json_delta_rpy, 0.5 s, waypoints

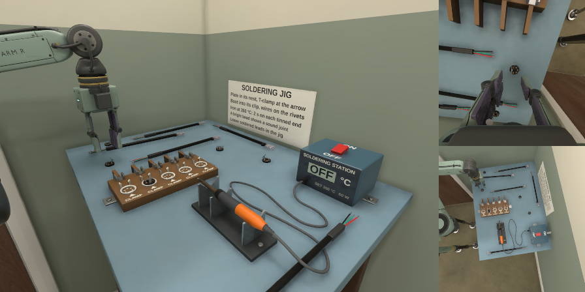R 481 276 60, 0 0 -100, -100 -7 0, 36. Base. Camera 325 -343 283, 62 68 -38, 74 -68 0

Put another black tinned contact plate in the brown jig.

{"arm": {"position": {"x": 2.0, "y": -8.7, "z": -29.6}, "rotation": {"roll": 0.0, "pitch": 0.0, "yaw": -0.5}}}
